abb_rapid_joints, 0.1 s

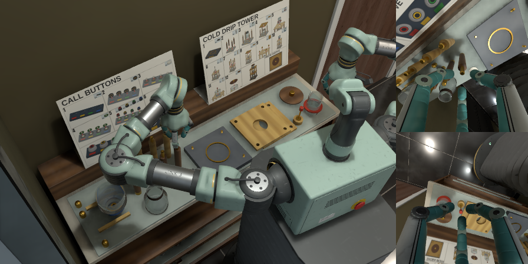R joints 89 64 -69 133 -125 133 111, 343 -293 246, 0 0 -100, 0 100 0, 23, tips 0 -25 145, 15 8 143, -15 8 143. L joints 93 59 -83 119 -125 121 -66, 420 290 212, 0 0 -100, 9 -100 0, 36, tips 0 26 147, 23 -13 147, -23 -13 146. Torso joints 331. Base. Camera -392 571 1345, 56 -25 -79, -41 -91 0
T_ROB_R: MoveAbsJ [89.4,64.4,-68.7,133.1,-124.8,133.0,111.5], vmax, fine, tool0;
T_ROB_R: g_MoveTo 23.1;
T_ROB_R: Set_thumb [0.0,-24.9,144.7];
T_ROB_R: Set_index [14.7,8.3,143.4];
T_ROB_R: Set_middle [-14.7,8.3,143.4];
T_ROB_L: MoveAbsJ [92.8,58.9,-82.8,118.7,-125.5,120.7,-65.8], vmax, fine, tool0;
T_ROB_L: g_MoveTo 36.3;
T_ROB_L: Set_thumb [0.0,26.1,146.6];
T_ROB_L: Set_index [22.8,-12.8,146.9];
T_ROB_L: Set_middle [-22.8,-13.1,146.2];
Set_torso [331.1];
Set_base [0.0,0.0,0.0];

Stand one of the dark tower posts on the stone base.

T_ROB_R: g_MoveTo 34.7;
T_ROB_R: Set_thumb [0.0,-26.5,146.4];
T_ROB_R: Set_index [22.6,13.5,146.6];
T_ROB_R: Set_middle [-22.6,13.5,146.6];
T_ROB_L: MoveAbsJ [89.2,59.1,-83.2,119.2,-126.9,117.5,-64.0], vmax, fine, tool0;
T_ROB_L: Set_thumb [0.0,26.0,146.7];
T_ROB_L: Set_index [23.6,-13.2,146.5];
T_ROB_L: Set_middle [-23.4,-12.8,146.5];
